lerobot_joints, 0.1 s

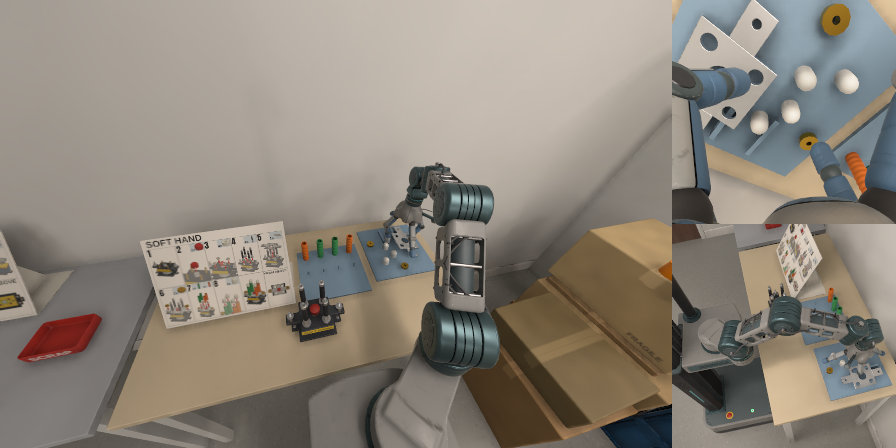R joints 49 -31 41 74 -15 67 -90, 622 -223 106, -2 11 -99, 7 99 11, 80, tips 0 -50 157, 124 0 139, 0 49 158, -124 0 138. Torso joints 588. Base. Camera 23 149 748, 74 -13 -67, -17 -99 0
{"j1.pos": 48.6, "j2.pos": -30.7, "j3.pos": 41.4, "j4.pos": 73.5, "j5.pos": -14.9, "j6.pos": 67.2, "j7.pos": -90.5, "grip.pos": 50, "thumb_x.pos": 0.0, "thumb_y.pos": -49.6, "thumb_z.pos": 157.3, "index_x.pos": 123.6, "index_y.pos": 0.0, "index_z.pos": 138.5, "middle_x.pos": 0.0, "middle_y.pos": 49.4, "middle_z.pos": 157.5, "ring_x.pos": -123.7, "ring_y.pos": 0.0, "ring_z.pos": 138.4, "t1.pos": 588.2, "forward.pos": 0.0, "left.pos": 0.0, "turn_left.pos": 0.0}

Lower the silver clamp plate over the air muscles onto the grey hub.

{"j1.pos": 45.5, "j2.pos": -22.8, "j3.pos": 51.2, "j4.pos": 60.1, "j5.pos": -17.5, "j6.pos": 71.3, "j7.pos": -96.5, "grip.pos": 50, "thumb_x.pos": 0.0, "thumb_y.pos": -49.7, "thumb_z.pos": 158.0, "index_x.pos": 123.9, "index_y.pos": 0.0, "index_z.pos": 138.2, "middle_x.pos": 0.0, "middle_y.pos": 49.9, "middle_z.pos": 157.7, "ring_x.pos": -123.8, "ring_y.pos": 0.0, "ring_z.pos": 138.3, "t1.pos": 588.2, "forward.pos": 0.0, "left.pos": 0.0, "turn_left.pos": 0.0}
